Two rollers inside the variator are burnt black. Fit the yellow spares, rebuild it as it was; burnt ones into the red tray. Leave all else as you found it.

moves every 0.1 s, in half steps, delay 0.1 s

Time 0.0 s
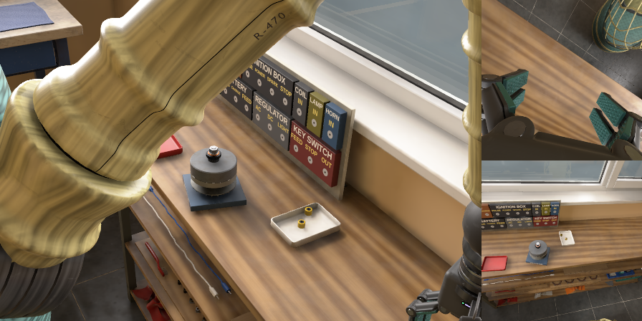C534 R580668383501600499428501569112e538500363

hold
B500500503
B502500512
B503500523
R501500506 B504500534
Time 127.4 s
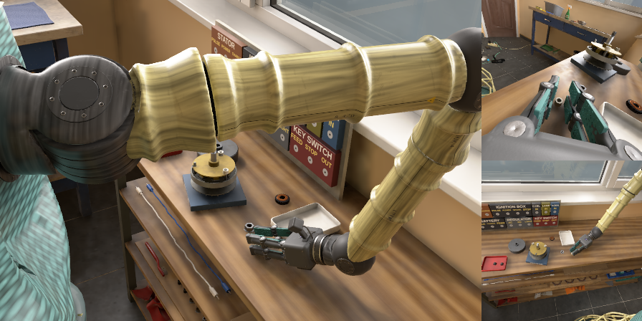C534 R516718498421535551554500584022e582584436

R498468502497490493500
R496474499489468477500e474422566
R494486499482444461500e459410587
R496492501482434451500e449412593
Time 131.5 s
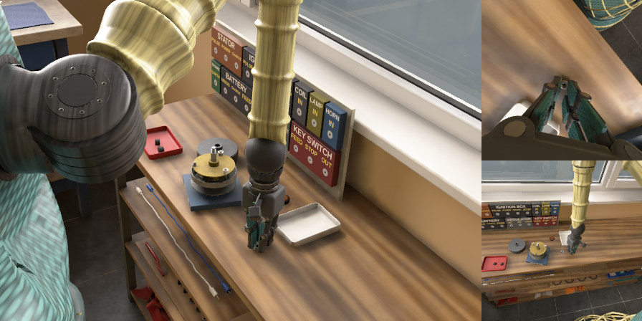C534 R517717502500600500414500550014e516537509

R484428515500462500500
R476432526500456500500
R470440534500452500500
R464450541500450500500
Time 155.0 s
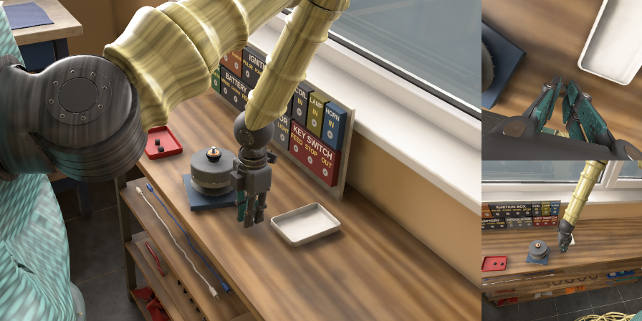C534 R510711517500600500562500421015e542538489

R482424525498450500500e470434485
R478432534498446500500e493456474
R474442544498444500500e510478472
R466446552500442500500
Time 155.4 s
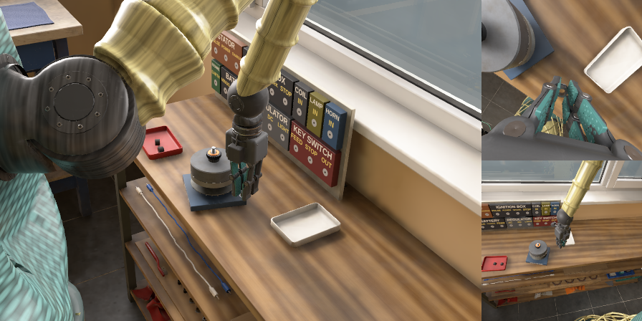C534 R506695524500600500587500451015e539528484

R460454563500438502500
R454462572500434502500
R450472581500434500500
R449482585500440500500e491530533
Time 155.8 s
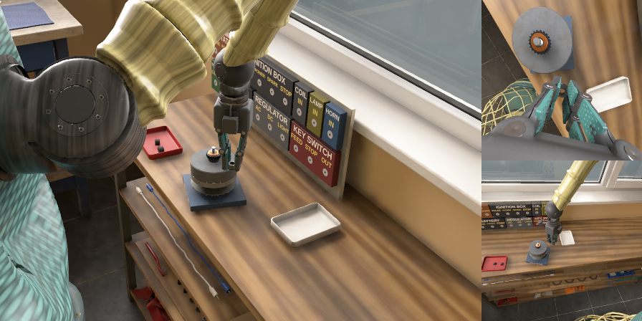C534 R497686538500600500600500496015e539530485

R455490574502454500500
R465494556502468502500
R482496529502484502500
hold
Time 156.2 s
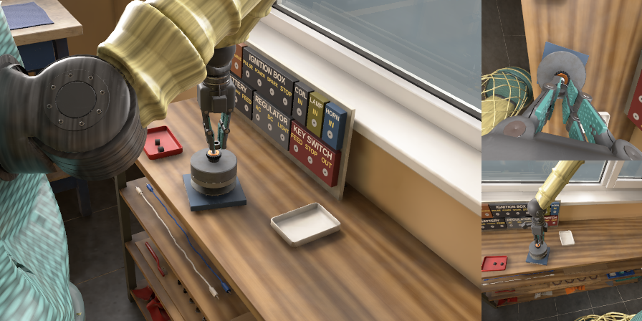C534 R489684552500600499597500526015e537534491

R500500500
hold
hold
hold
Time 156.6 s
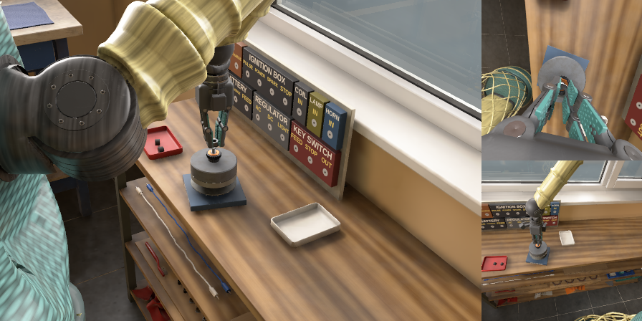C534 R488684553500600500596500528015e537535491

R498500500
R498506500
R498510500
R500510500
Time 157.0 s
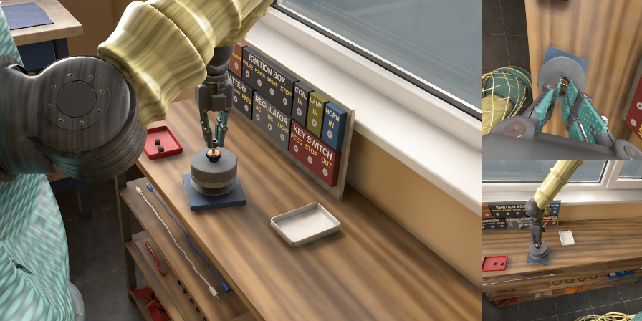C534 R488685553500600500596500527015e537535492

R500510500
R498510500
R498512500
R500512500
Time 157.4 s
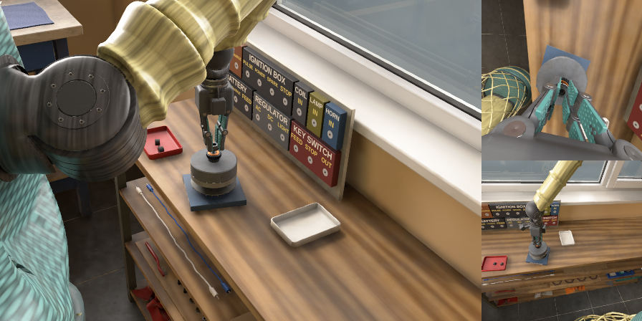C534 R488687553500600500596500527015e536536493

R500508500
R500500500
hold
hold
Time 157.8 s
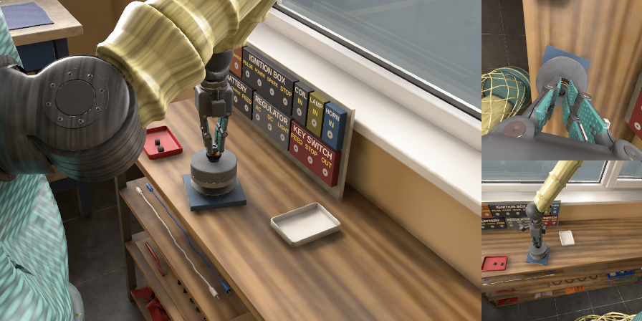C534 R488688553500600500596500527015e536536493

hold
hold
hold
R500500500500546498500
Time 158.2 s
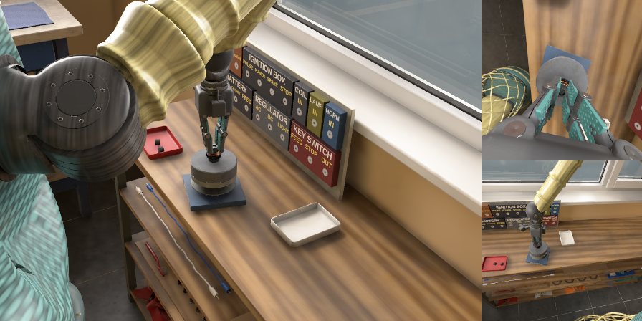C534 R488688553500600500596500527015e536536493

R500500500500592498500
R500500502500610498500
R500500502500610498500e446466521
R500500500500610500500
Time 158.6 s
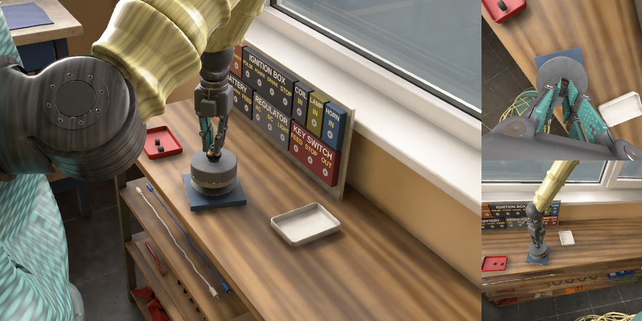C534 R488688553500600500589500454015e526530497

R500500500500610500500
R500500500498610498500
R500500502498610498500
R500498502498610498500
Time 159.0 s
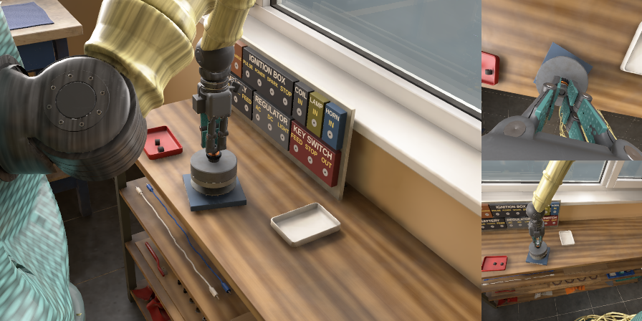C534 R488688552499600500525500403015e512523502

R500498502500610498500
R500498502500610498500
R500498502498610500500
R500498502500610500500
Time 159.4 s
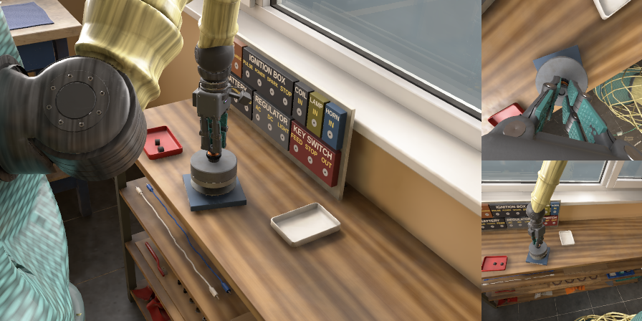C534 R488688552499600500445500417015e497519507

R498498502500610500500
R498498502498610500500
R498498502498610500500
R498498502500610500500
